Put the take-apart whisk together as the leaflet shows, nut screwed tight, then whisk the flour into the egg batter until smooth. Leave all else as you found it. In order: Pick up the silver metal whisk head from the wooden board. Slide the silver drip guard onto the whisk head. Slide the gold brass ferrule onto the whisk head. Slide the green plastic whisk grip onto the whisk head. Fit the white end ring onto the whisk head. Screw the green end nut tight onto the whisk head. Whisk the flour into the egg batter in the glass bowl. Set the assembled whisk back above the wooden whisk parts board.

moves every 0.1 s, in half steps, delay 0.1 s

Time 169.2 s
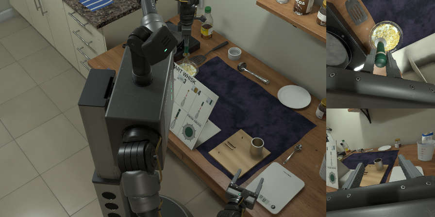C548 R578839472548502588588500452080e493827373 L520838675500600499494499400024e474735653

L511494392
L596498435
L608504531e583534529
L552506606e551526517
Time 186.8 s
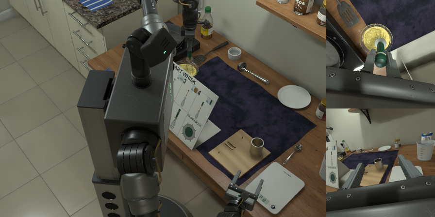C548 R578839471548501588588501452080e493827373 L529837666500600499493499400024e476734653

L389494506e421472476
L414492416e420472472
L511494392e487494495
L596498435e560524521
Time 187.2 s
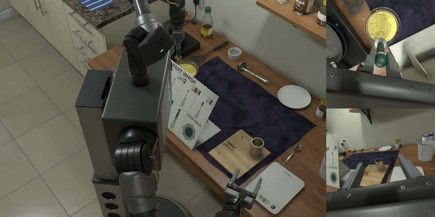C548 R576838472548501588588500452080e493827373 L511837664501600501494501400024e466730650

L606504532e580532528
L552506606e556522517
L451502596e482492495
L384496530e426468476
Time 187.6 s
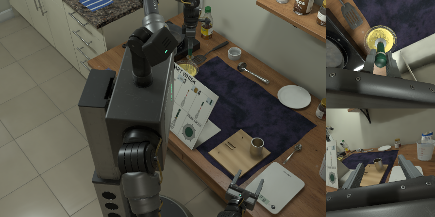C548 R578839472548502588588501452080e493827373 L525838673500600499494499400024e476734653

L408492436e420468472
L487492383
L579498426
L619502512
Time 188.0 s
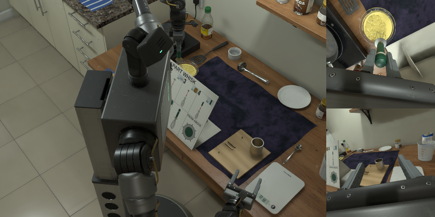C548 R576839471548501588588500452080e493827373 L518836659501600501493501400024e469731651

L563506588
L470504610e498504501
L397496544
L388492451
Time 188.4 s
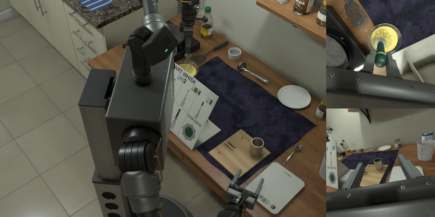C548 R578839472548501588588500452080e493827373 L519838674501600499494499400024e472732652

L471494395
L568496406
L611502494
L587506582e568538525
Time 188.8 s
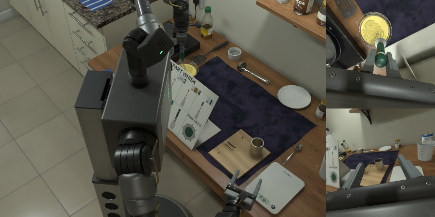C548 R577839471548501588588500452080e493827373 L524836660501600501493501400024e474732652

L490504605
L401498564
L392492469
L448492394
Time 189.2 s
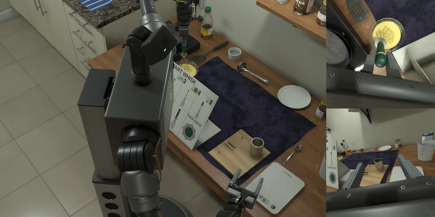C548 R577839472548501588588500452080e493827373 L514837672501600500494500400024e468730651

L549496404e514510507
L615500473
L592504564
L512506615
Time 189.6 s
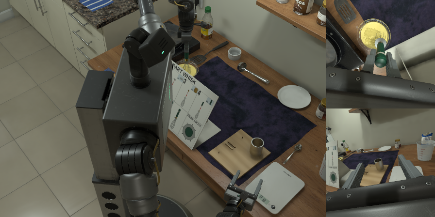C548 R578839471548501588588501452080e493827373 L528837664500600500493500400024e477734653

L419498573e457482486
L379494488e413468471
L435492408
L527494387
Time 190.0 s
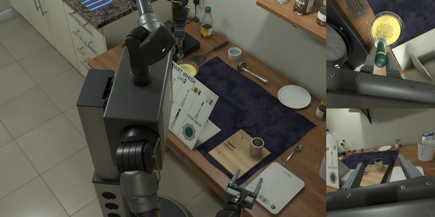C548 R576838472548501588588500452080e493827373 L512837666502600501494501400024e466729650

L593500458
L599506550
L528504593
L449500582e478496495
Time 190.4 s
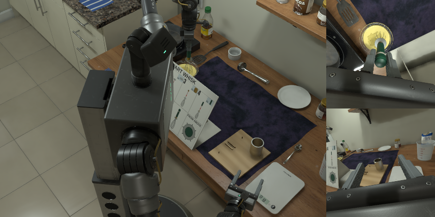C548 R578839471548501588588501452080e493827373 L528837666500600500493500400024e476733653

L432494548e463492490
L464492514e478498495
Le499494498
hold
